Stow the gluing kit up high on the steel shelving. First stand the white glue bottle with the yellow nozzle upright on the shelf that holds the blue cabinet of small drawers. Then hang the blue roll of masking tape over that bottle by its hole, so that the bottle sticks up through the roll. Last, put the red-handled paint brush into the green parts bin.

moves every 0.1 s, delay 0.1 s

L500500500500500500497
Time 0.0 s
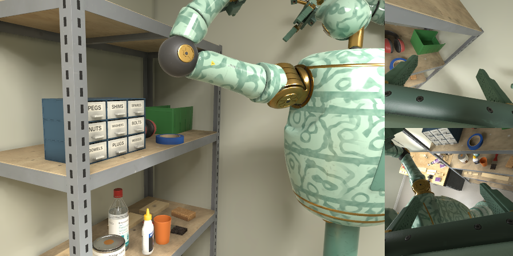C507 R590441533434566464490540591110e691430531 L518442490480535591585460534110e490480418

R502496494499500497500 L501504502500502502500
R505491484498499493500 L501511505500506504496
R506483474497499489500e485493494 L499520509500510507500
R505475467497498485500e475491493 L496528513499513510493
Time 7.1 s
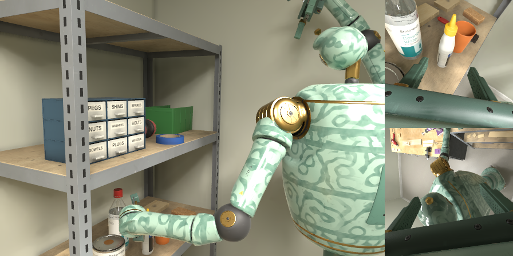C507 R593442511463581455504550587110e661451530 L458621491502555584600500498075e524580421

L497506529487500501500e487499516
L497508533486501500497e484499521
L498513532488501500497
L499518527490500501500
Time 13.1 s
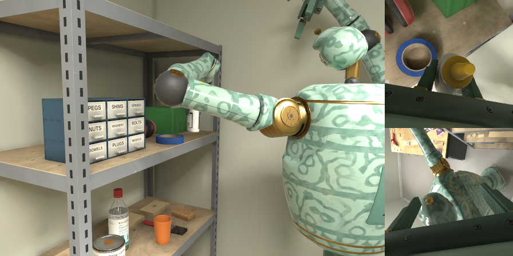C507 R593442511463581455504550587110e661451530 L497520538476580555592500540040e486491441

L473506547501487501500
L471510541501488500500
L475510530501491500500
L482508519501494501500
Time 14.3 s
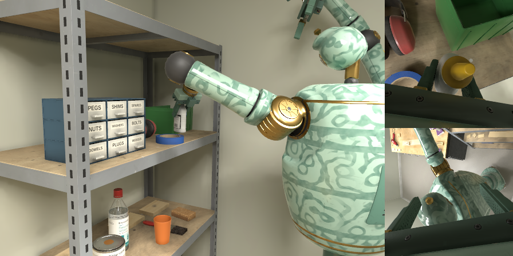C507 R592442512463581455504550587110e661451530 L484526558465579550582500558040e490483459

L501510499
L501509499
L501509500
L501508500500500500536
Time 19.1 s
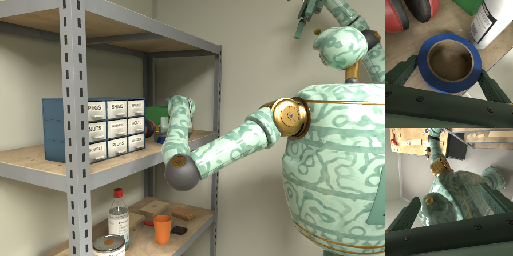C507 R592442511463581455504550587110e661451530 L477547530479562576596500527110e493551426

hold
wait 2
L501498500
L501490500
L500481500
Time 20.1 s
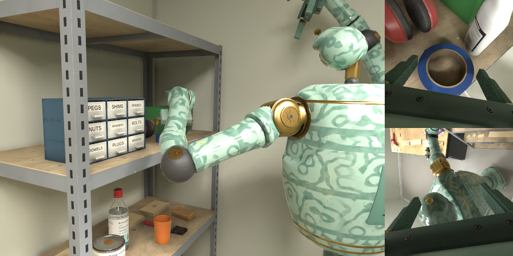C507 R593442511463581455504550587110e661451530 L478538530479561576596500527110e490545428

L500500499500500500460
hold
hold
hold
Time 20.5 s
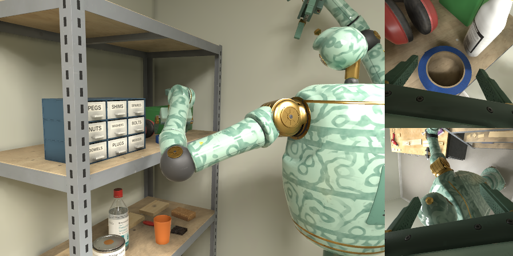C507 R592442511463581455504550587110e661451530 L478538530479561576596500527109e490545428

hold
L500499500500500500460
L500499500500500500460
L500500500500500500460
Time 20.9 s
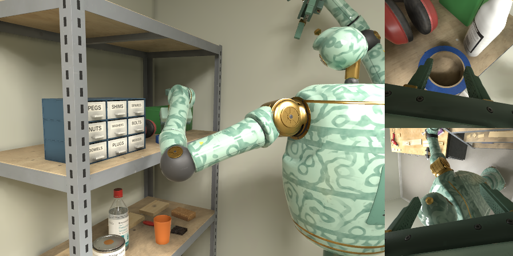C507 R592442511463581455504550587110e661451530 L477538530479561576596500527044e490545428

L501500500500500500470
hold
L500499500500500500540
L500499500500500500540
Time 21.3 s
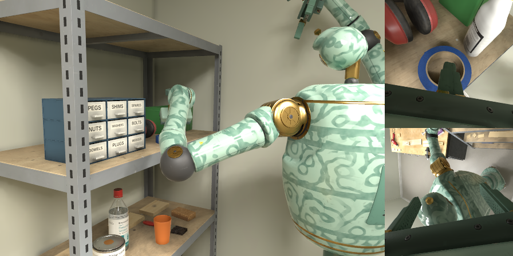C507 R592442511463581455504550587110e661451530 L478538530479562576596500527000e490545428

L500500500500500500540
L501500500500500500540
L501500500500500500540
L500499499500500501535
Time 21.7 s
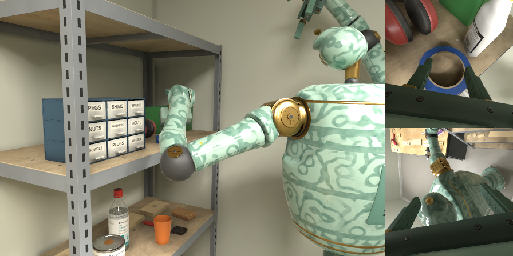C507 R592442511463581455504550587110e661451530 L478538530479562576596500527086e490545428

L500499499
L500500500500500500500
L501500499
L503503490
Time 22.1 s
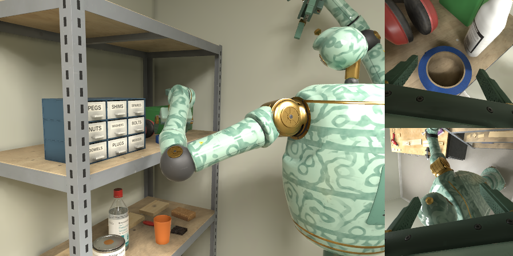C507 R592442511463581455504550587110e661451530 L478538530478561576596500527110e490545428

L505507481
L503514483
L501519491
L498516504
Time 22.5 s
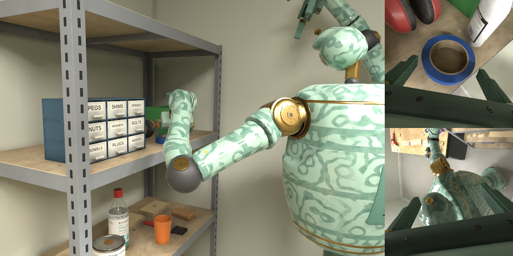C507 R593442511463581455504550587110e661451530 L479543524478561576596500527110e496553424

L496510514499500500500
L496504517
L497502515
L498500508
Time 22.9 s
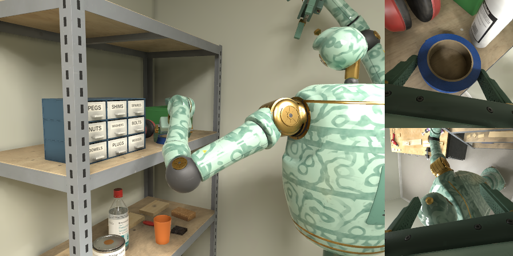C507 R592442512463581455504550587110e661451530 L477546530478562576596500527110e493551427

L499500502
hold
L501500500500500500490
L501500500500500500490
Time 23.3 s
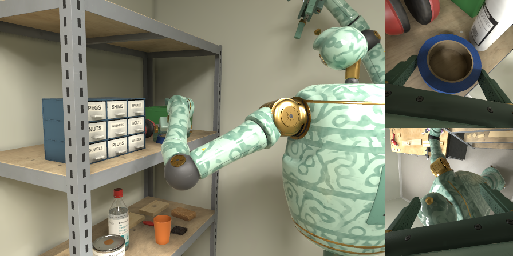C507 R592442511463581455504550587110e661451530 L477546531478562576596500527109e493551427

L500499500500500500490
L500491500
L500482500
L501479500
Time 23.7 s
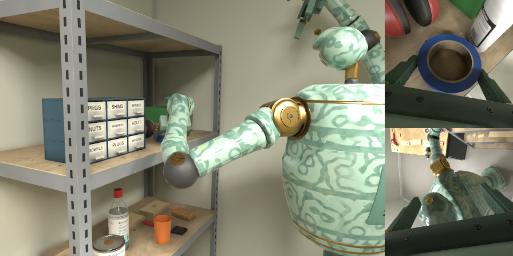C507 R592442511463581455504550587110e661451530 L477543531478562575596500527109e491548428

L501480500
L500487500
hold
hold
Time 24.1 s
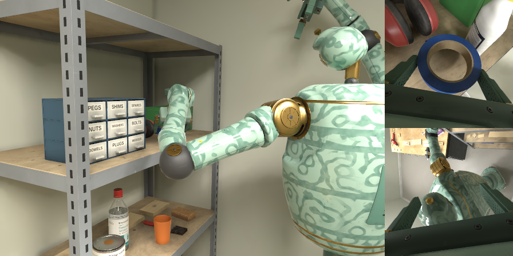C507 R592442511463581455504550587110e661451530 L477538531478562575596500527109e489544429

hold
hold
L502488498501498500500
L503475497503496501500
L503462498504495501500
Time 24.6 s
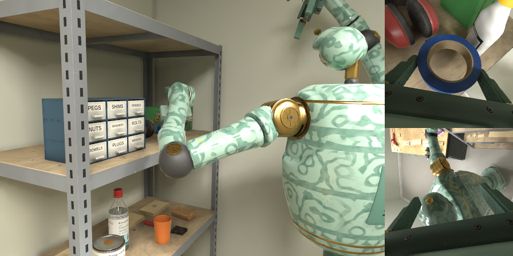C507 R592442511463581455504550587110e661451530 L477533530476560576595500530109e489542429

L503454499505495500500
L504450504506494500500
L506450510506493501500
L509453517507493501500
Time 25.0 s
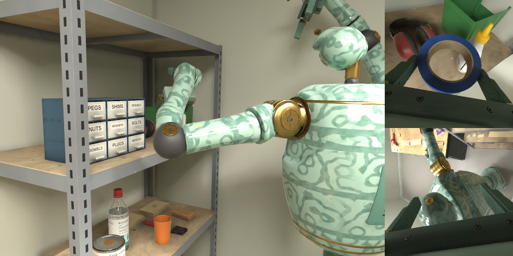C507 R592442511463581455504550587110e661451530 L479512532468555578592498539109e484525432

L511458523507491500500
L513468529506488501500
L515480533505486502500
L516492531503485503500
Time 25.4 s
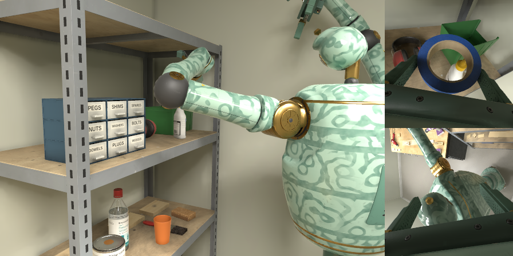C507 R592442511463581455504550587110e661451530 L483499543453548574583496555109e488490436

L514500525502485504500
L510504517502486505500
L507505511502487505500
L506504507501489504500
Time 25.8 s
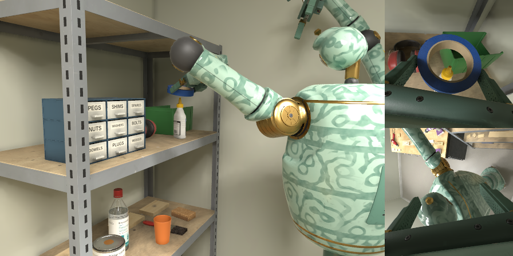C507 R593442512463581455504550587110e661451530 L488500552435542563569499572109e496472450

L504503504501493503500
L502502501501497501500
L501501500
hold
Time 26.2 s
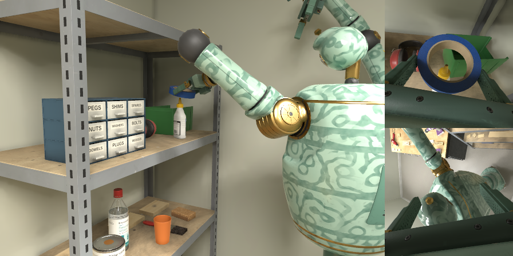C507 R593442512463581455504550587110e661451530 L489501553430540559564500577109e499468455

L500499499
hold
hold
L500499500
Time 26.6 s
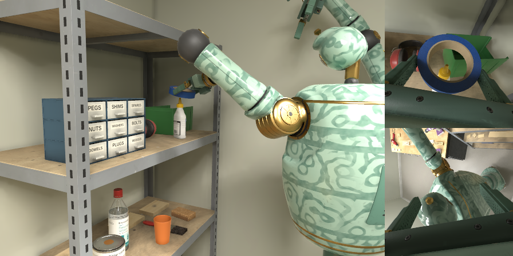C507 R593442511463581455504550587110e661451530 L489501553430540559564500577109e499468455

L499499499500499500500
hold
hold
hold
L499507501497500497500
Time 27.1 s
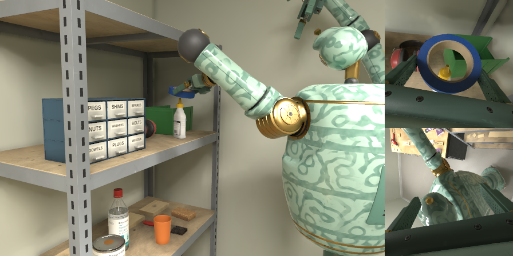C507 R592442511463581455504550587110e661451530 L488501553429540558564500577109e499468455

L497516502494500494500e494508505
L496522503493500492500
L495524503493500491500
L496528502493501492500
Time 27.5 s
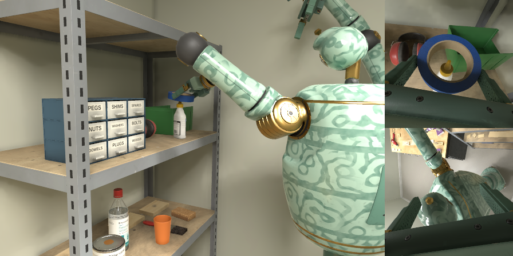C507 R592442511463581455504550587110e661451530 L487508554434552554563500577109e497471458

L498532501494501493500
L500536500497500496500
L500538499499500498500
L501540499
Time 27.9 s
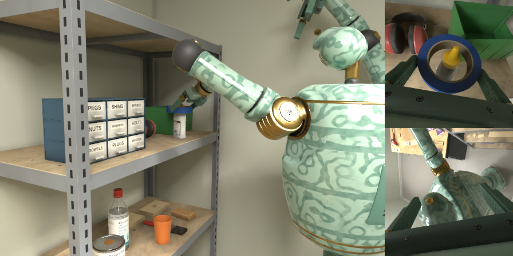C507 R593442511463581455504550587110e661451530 L486523554439561551564500577109e494476461

L501541499
L501539499
L501535500
L501527500
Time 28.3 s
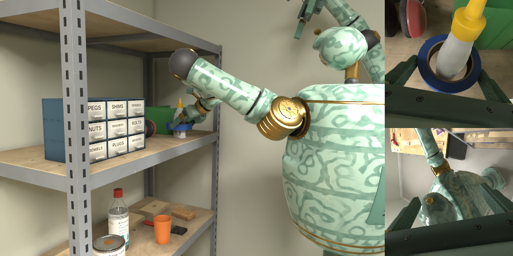C507 R592442511463581455504550587110e661451530 L486540554439561551564500577109e491482466

L501519499499500500510
L501509499
L500502499
hold
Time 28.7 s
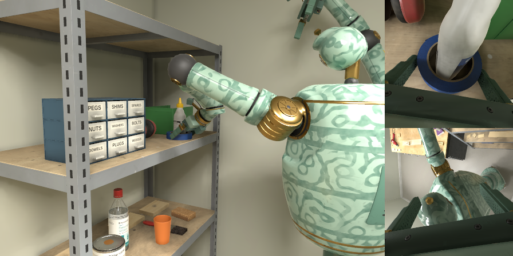C507 R592442512463581455504550587110e661451530 L486547554439562550564501577110e491483468

hold
hold
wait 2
L510496493
L519493484
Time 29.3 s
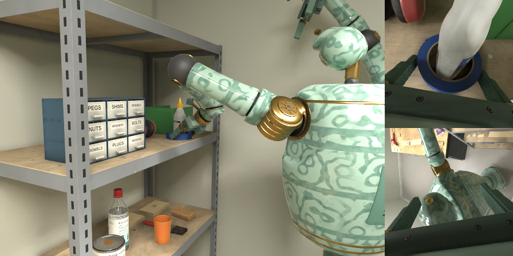C507 R592442512463581455504550587110e661451530 L486547554439562550564501577110e491483467

L522490477499500500500
L520489470497499500497
L511486460492497501500
L498484452487494501500e502490469
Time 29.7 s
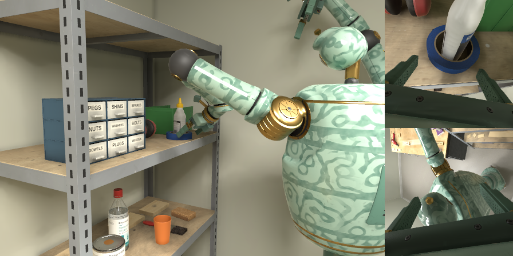C507 R593442511463581455504550587110e661451530 L495543543438563548563503577107e492478460

L486486448485493501500
L479489447484492500496
L476492446485492499500
L476495446487492497500
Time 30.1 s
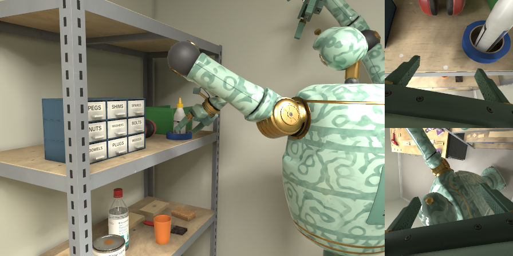C507 R592442511463581455504550587110e661451530 L489537521434570527556521580103e493478442

L478500446489492493500
L481506447490493490495e507514452
L486514448493494487500e514510451
L492521451497494484500e520508451
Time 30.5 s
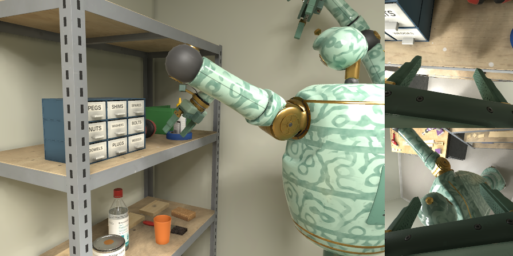C507 R592442511463581455504550587110e661451530 L480539498442581511551526582098e496484420

L497530456501495483500
L499537461504496483496
L501542467507498484500
L503546472508499486500
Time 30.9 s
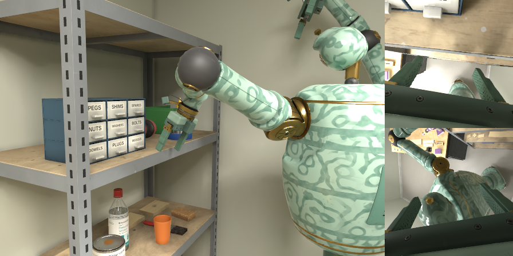C507 R593442511463581455504550587110e660451530 L479553480463592512551509586094e506489402

L507548476508499488500
L510549480509499490496
L515549486509500492500
L518549491508501494500
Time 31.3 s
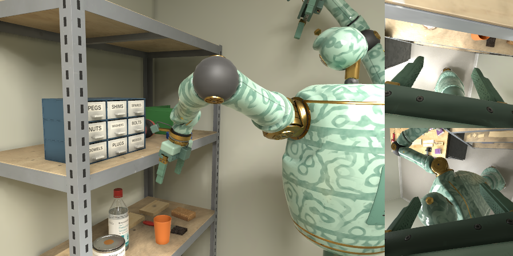C507 R592442511463581455504550587110e660451530 L482574471479595525550488586090e512496393

L520549501506500495500e491523500
L520548512504500495495e479528511
L517545523501500495500e469530522
L513542530499500496500
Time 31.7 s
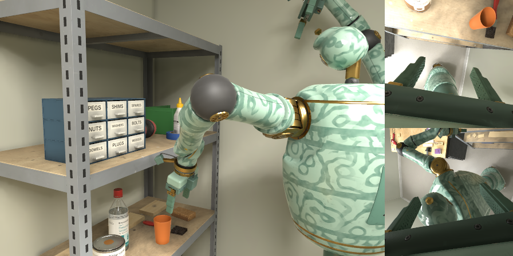C507 R593442511463581455504550587110e661451530 L490595474487594533548477584085e504507397

L510537537498500497500
L507532541497500498497
L505529544495500499500
L504526546495500500500
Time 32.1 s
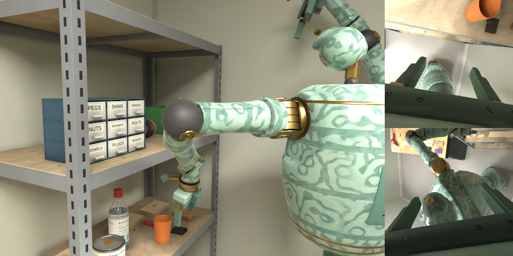C507 R592442511463581455504550587110e660451530 L493611490491595529547479585082e488519419

L504524547495499501500
L504522547495499503496
L503521548495499505500
L502520549496498508500e501518568
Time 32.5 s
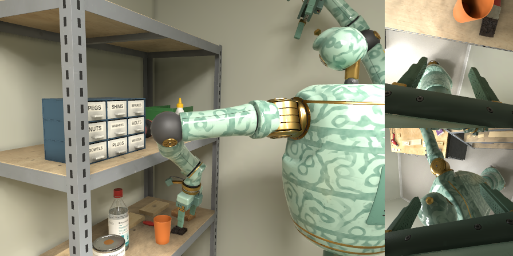C507 R592442511463581455504550587110e660451530 L494622511488597521547487587078e482527448

L501519549497498510500e507516566
L499518550497498512496
L496518548498498515500
L491516548500498518500
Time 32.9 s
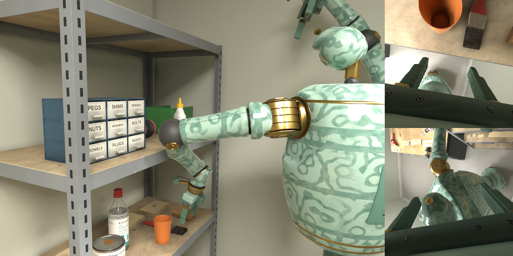C507 R592442512463581455504550587110e661451530 L494631533472595514545500589074e487535476

L484513543501499518500
L480510537501500517500
L482507528501500514500e522511529
L486505518501500510497
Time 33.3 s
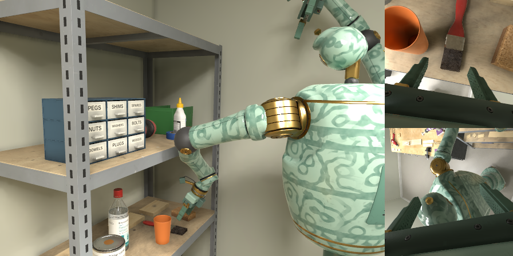C507 R593442512463581455504550587110e661451530 L487636550449585514542510590074e498542493

L492501509501500506500
L497500501
hold
hold
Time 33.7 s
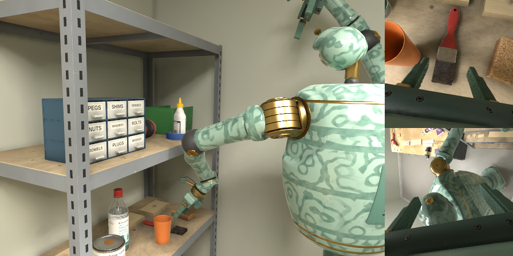C507 R593442512463581455504550587110e661451530 L484637554443581514541513590071e500544495

hold
hold
hold
L494508500
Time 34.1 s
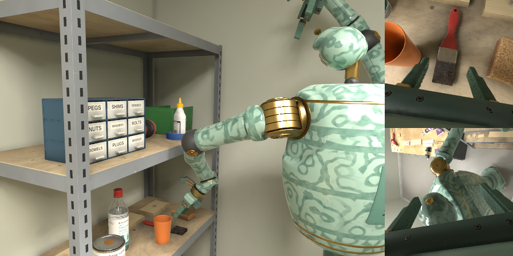C507 R592442512463581455504550587110e661451530 L484637554443581514541513590071e500544495

L488516501
L484521501
L484522502
L486520502500501500500
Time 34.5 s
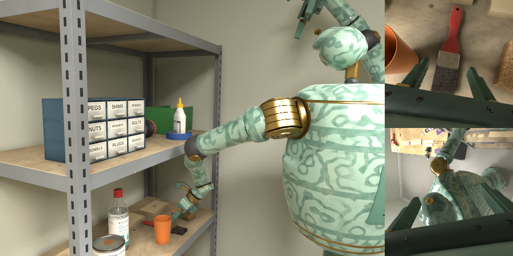C507 R592442512463581455504550587110e661451530 L477646555443581514541513591071e504550496

L489517502
L490513502
L493511502
L496506501
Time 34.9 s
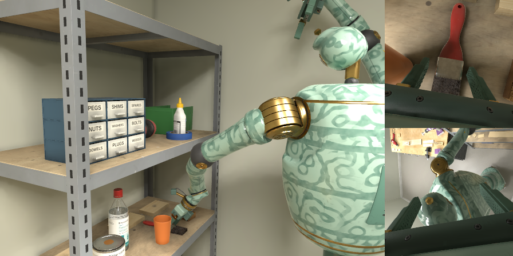C507 R593442511463581455504550587110e661451530 L473652556443581515541513590071e509557497

hold
hold
L500499499500500500460
L500499500500500500460
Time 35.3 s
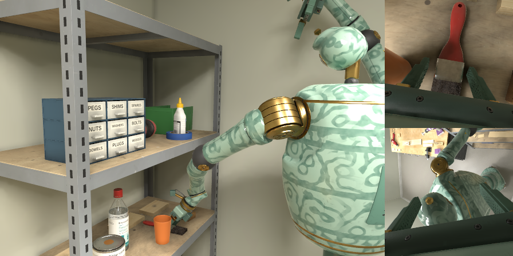C507 R592442511463581455504550587110e661451530 L473652556443581515541512590063e510557497

L500500500500500500460
L500500500500500500490
L501498499500500500490
L500488500500500500490
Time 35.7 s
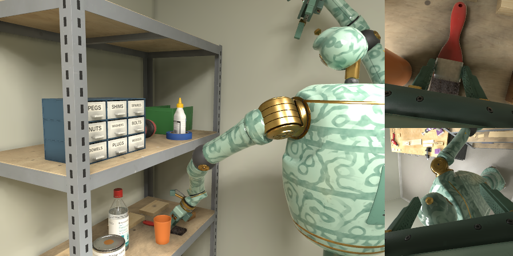C507 R593442512463581455504550587110e661451530 L473652556444581515542513590050e509557497

L499476500
L500473500
L500477500
L500486500
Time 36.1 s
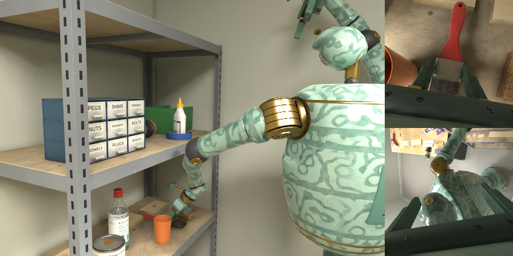C507 R592442511463581455504550587110e661451530 L473642556444581515542512590050e503549495

hold
hold
hold
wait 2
L513500498497502498500
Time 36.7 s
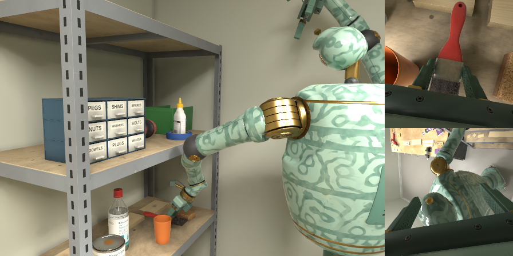C507 R592442512463581455504550587110e661451530 L472641556444581515542513590050e502548494

L527501496494505496500
L538499494492508494500
L543496492491510491500
L542491490491511490500e493484500
